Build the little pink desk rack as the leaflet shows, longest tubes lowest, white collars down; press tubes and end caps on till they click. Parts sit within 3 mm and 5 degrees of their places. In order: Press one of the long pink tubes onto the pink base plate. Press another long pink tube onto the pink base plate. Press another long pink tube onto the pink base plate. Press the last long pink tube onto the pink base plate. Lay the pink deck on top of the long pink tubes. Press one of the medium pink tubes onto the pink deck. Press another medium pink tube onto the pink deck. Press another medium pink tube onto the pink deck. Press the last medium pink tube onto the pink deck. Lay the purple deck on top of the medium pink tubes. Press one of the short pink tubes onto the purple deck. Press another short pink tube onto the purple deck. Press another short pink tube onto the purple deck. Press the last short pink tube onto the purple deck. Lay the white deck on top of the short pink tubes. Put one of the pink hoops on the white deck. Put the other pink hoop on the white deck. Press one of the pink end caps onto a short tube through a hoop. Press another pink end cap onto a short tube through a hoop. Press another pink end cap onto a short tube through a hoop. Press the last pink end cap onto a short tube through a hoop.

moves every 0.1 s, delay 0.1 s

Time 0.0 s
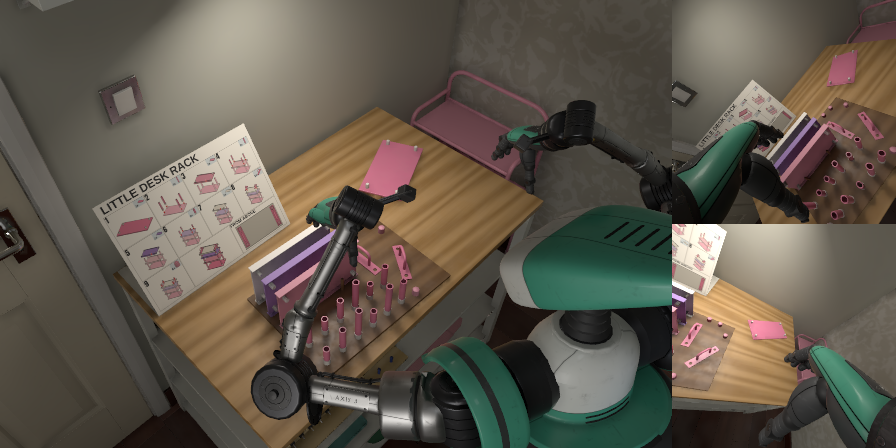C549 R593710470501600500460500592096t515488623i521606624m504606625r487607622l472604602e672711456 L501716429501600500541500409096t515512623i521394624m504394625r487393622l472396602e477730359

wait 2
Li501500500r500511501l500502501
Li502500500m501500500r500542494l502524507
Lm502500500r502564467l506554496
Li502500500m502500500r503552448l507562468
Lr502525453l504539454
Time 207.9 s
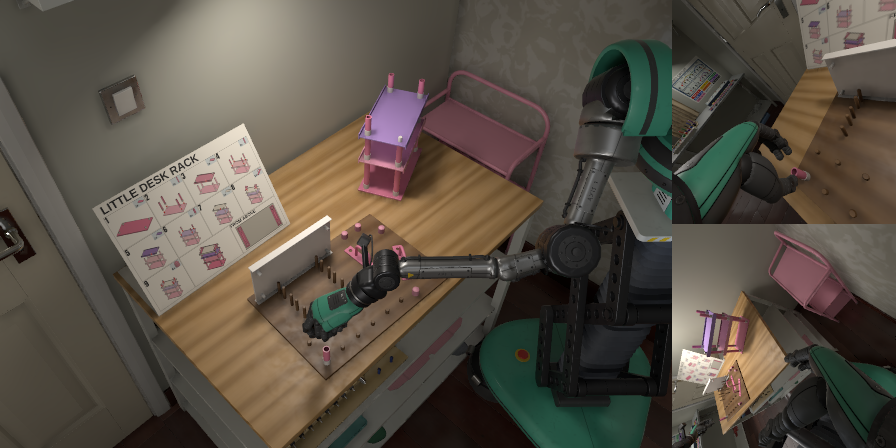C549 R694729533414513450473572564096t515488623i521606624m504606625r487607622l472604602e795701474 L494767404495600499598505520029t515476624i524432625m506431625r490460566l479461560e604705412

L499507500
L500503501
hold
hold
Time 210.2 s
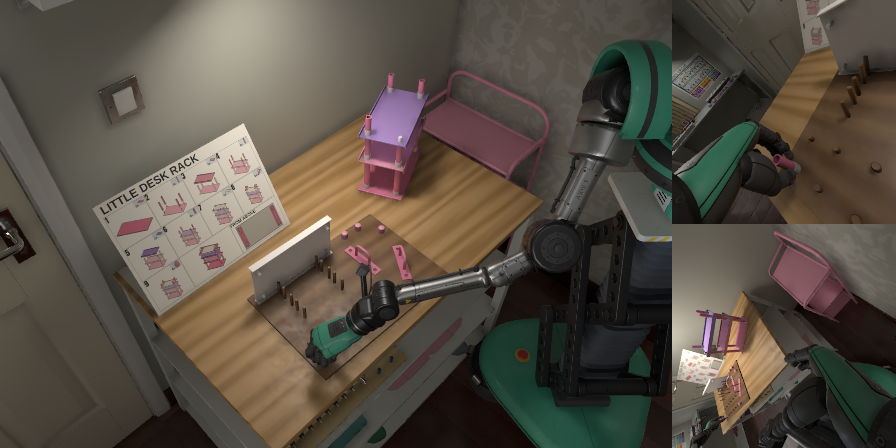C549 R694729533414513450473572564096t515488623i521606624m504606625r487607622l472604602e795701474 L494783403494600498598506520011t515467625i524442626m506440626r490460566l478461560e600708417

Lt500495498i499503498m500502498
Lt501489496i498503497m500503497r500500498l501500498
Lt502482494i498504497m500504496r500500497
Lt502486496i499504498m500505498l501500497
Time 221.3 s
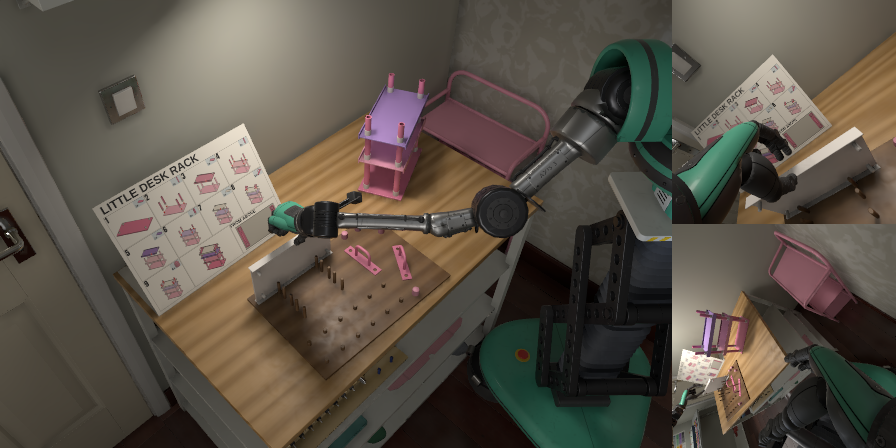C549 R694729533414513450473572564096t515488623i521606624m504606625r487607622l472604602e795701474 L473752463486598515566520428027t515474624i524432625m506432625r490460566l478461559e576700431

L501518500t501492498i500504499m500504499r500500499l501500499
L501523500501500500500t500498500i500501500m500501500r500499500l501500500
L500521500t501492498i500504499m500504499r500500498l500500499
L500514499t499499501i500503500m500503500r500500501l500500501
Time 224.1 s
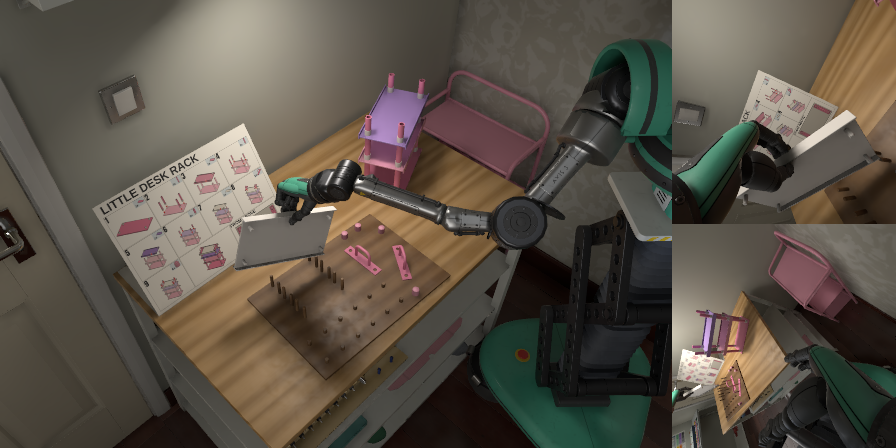C549 R694729533414513450473572564096t515488623i521606624m504606625r487607622l472604602e795701474 L474736462456588481549506413000t516459623i523445625m508446625r490458557l478459551e584697418

L513492505483509516500
L516493507484510516500e520510491
L519493509485510516500e523515495
L524495513485511516500
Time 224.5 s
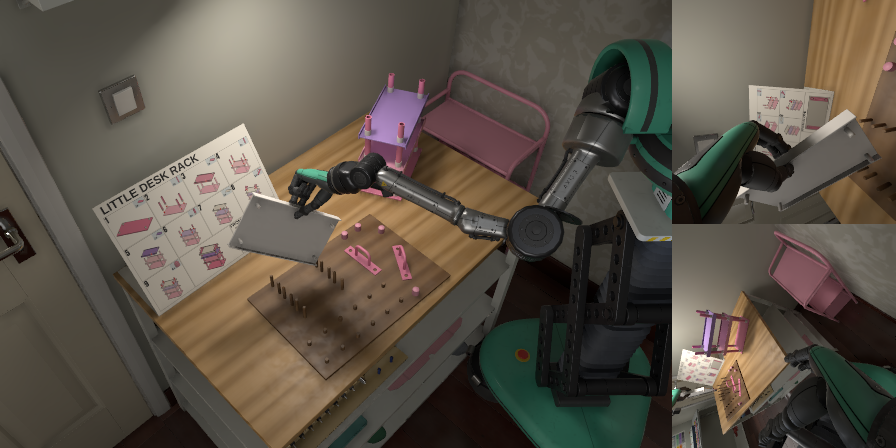C549 R694729533414513450473572564096t515488623i521606624m504606625r487607622l472604602e795701474 L479732464435569469538494408000t516459623i526446624m508446625r490458556l478459551e592701414

L527495516485511516500
L531496519486512516500
L535495523486513516500
L539495528486514515500
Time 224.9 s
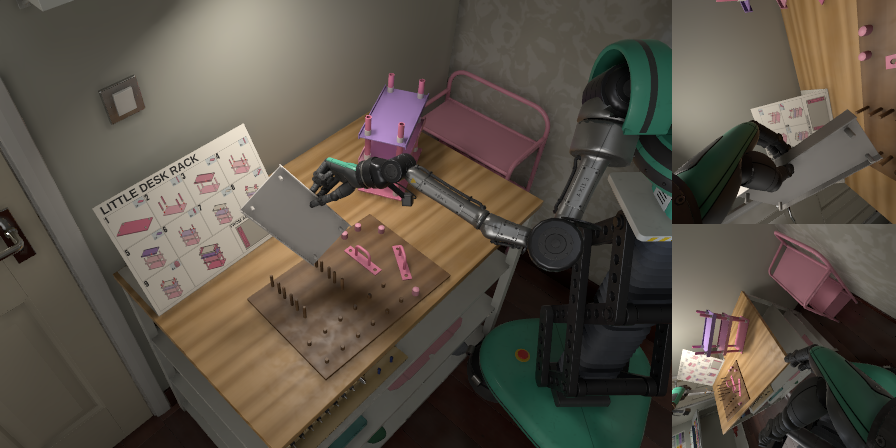C549 R694729533414513450473572564096t515488623i521606624m504606625r487607622l472604602e795701474 L490729471416545469525482405000t516459623i526446624m508446625r490458556l478459551e603704411

L542496532486515514500e521502493
L544495537486516513500e518501494
L546495540486516512500t503469484i495514494m497517490r500499500
L548493545485516510500
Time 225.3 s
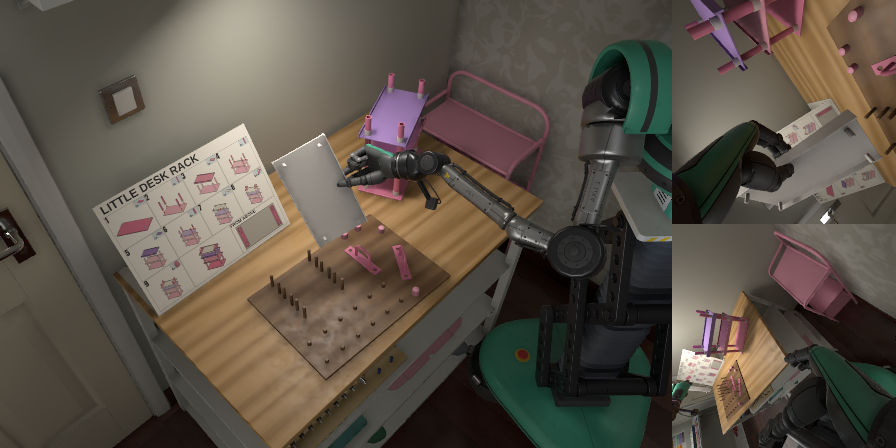C549 R694729533414512450473572564096t515488623i521606624m504606625r487607622l472604602e795701474 L507726485404522482509466406000t516459623i526446624m508446625r490458556l478459551e611706409

L548492548485516509500
L547491551485516508500
L545491552484516506500
L543489554483515505500e470507521
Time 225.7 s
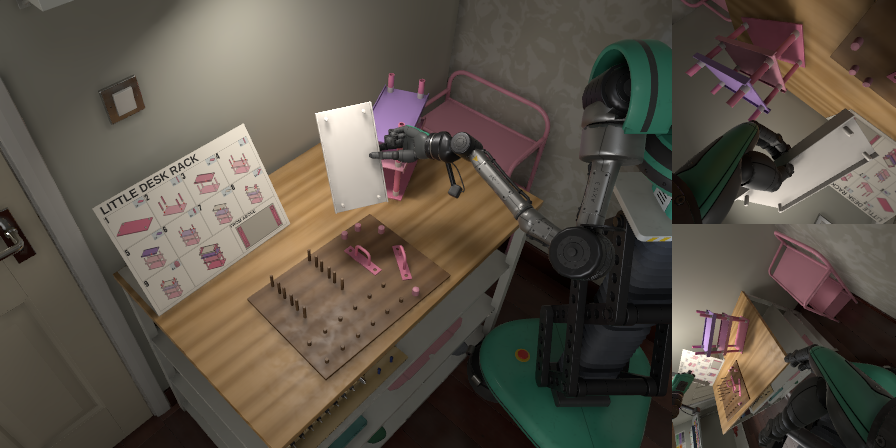C549 R694729533414513450473572564096t515488623i521606624m504606625r487607622l472604602e795701474 L526723506400508501495447416000t516459623i525446625m506446625r490457556l478459551e607707412

L540488555482515504500e462509531
L537486556481514503500e453507542
L533486555479513502500e446502552
L527486552478512502500e448498561
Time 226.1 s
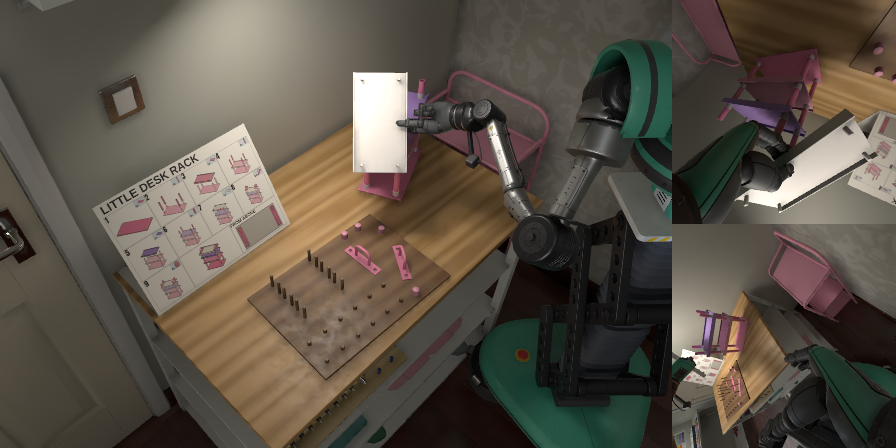C549 R694729533414513450473572564096t515488623i521606624m504606625r487607622l472604602e795701474 L542717529402505520483426435000t516459623i525446625m506446625r490457556l478459551e589710428

L521488549478511502500
L516489544477509503500
L511489538477508503500e464477562
L507492531477507504500
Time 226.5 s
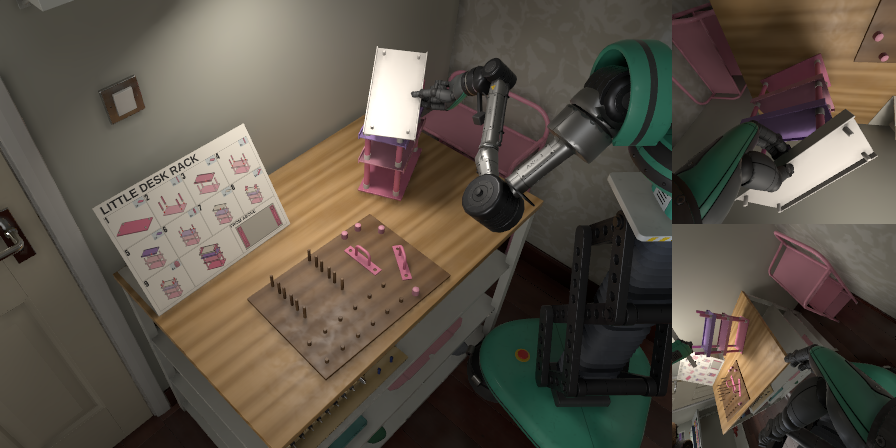C549 R694729533414513450473572564096t515488623i521606624m504606625r487607622l472604602e795701474 L550713549405510531479409465000t516459623i525445625m506446625r490457556l478459551e572704454

L503496524477505504500t502470484i495515493m499517489
L500503516477504505500
L499509510480503505500
L500513504488502503500
